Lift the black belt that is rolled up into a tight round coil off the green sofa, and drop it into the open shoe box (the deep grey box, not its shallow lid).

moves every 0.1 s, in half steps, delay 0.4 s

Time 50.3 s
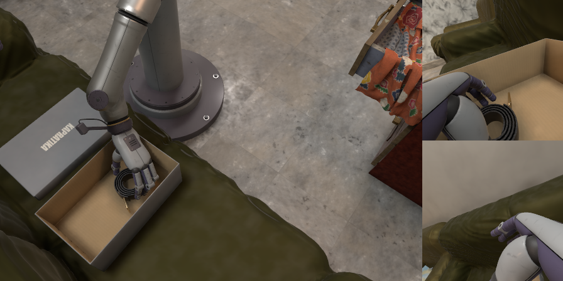C561 R427589356572545447437510423105t516488636i528615637m506616638r482616634 L441715337479592467424506565085t515500637i527400638m505399638r484403634

L514406520i500498500r500495500
L517408528
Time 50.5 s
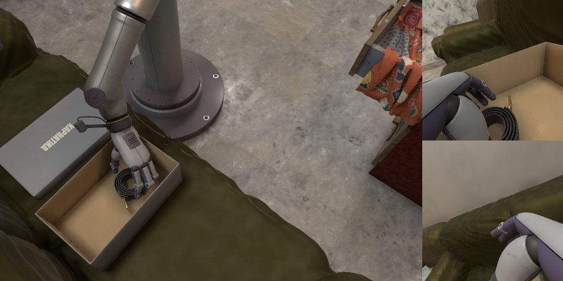C561 R427589356572545447437510423105t516488636i528615637m506616638r482616634 L441711337479592467424506565091t515504637i527396638m505395638r484399634

L523412535
L525416541
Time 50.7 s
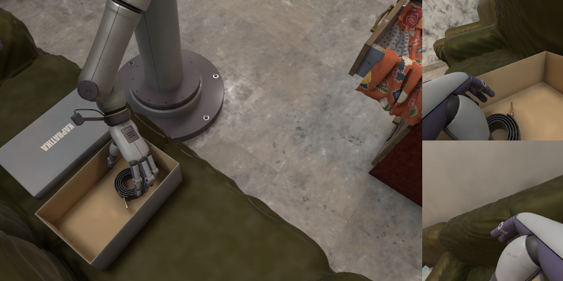C561 R427589356572545447437510423105t516488636i528615637m506616638r482616634 L442703338479592467424506565106t516511636i528387637m506386638r483389634

L525428543
L525440541
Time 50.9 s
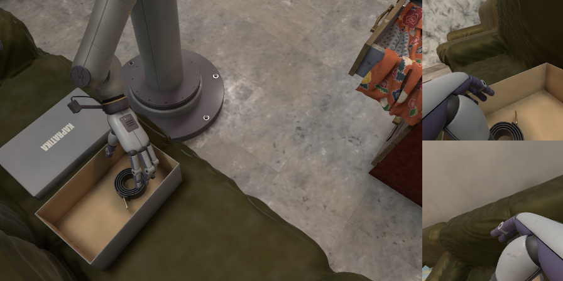C561 R427589356572545447437510423105t516488636i528615637m505616638r482616634 L443693340479592466424506565106t516512636i528385637m506384638r482385634

L521458533
L515472522
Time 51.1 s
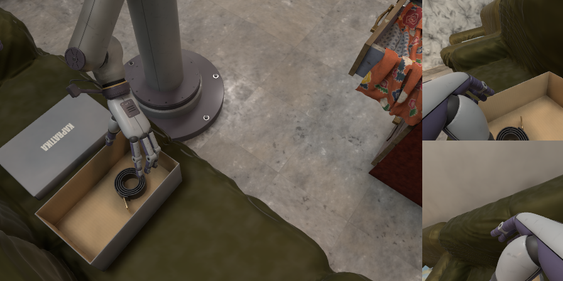C561 R427589356572545447437510423105t516488636i528615637m505616638r482616634 L446683344479592466424506565106t516512636i528385637m506384638r482384634

L508488512
hold
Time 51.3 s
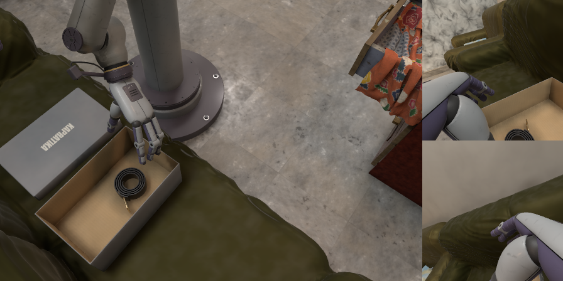C561 R427589356572545447437510423105t516488636i528615637m506616638r482616634 L449675348479592466424506565106t516512636i528385637m506384638r482384634

hold
hold
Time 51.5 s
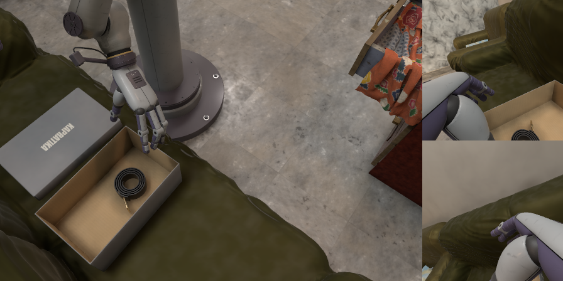C561 R427589356572545447437510423105t516488636i528615637m506616638r482616634 L451670352479592467424506565106t516512636i528385637m505384638r482384634

hold
hold
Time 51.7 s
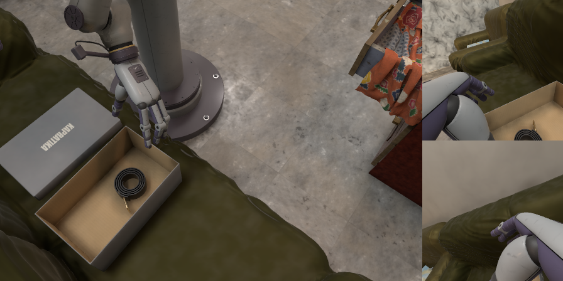C561 R427589356572545447437510423105t516488636i528615637m505616638r482616634 L452668353479592467424506565106t516512636i528385637m505384638r482384634

hold
L502502500
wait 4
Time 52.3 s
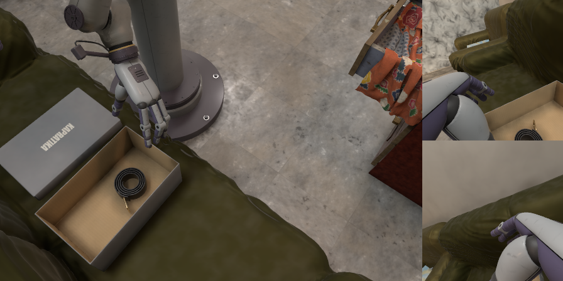C561 R427589356572545447437510423105t516488636i528615637m506616638r482616634 L452668354479592467424506565106t516512636i528385637m505384638r482384634

hold
hold
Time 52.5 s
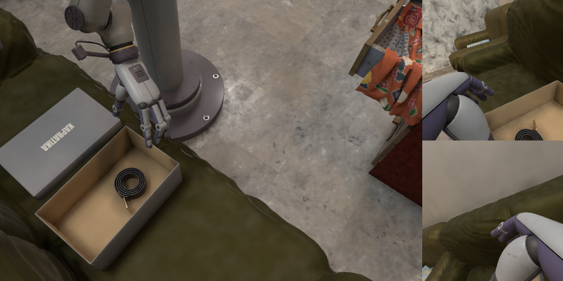C561 R427589356572545447437510423105t516488636i528615637m505616638r482616634 L452669354479592467424506565106t516512636i528385637m506384638r482384634

hold
hold
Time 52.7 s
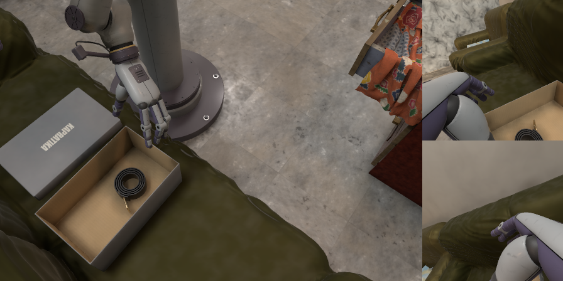C561 R427589356572545447437510423105t516488636i528615637m506616638r482616634 L452669354479592467424506565106t516512636i528385637m505384638r482384634

hold
hold
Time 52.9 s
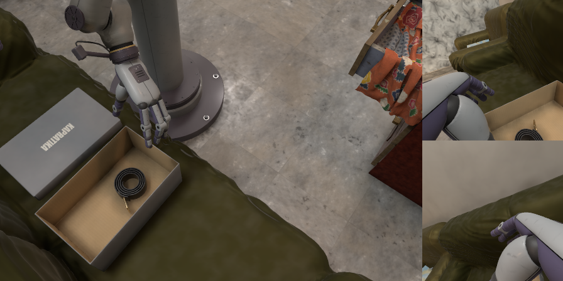C561 R427589356572545447437510423105t516488636i528615637m505616638r482616634 L452669354479592467424506565106t516512636i528385637m505384638r482384634

hold
hold
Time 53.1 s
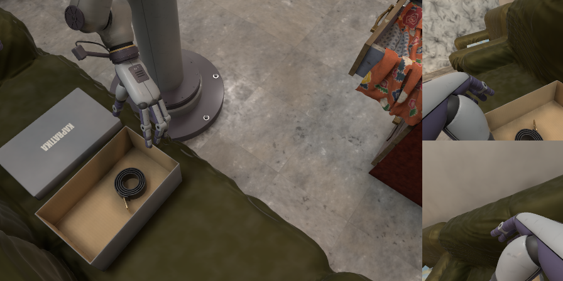C561 R427589356572545447437510423105t516488636i528615637m505616638r482616634 L452669354479592467424506565106t516512636i528385637m505384638r482384634

done
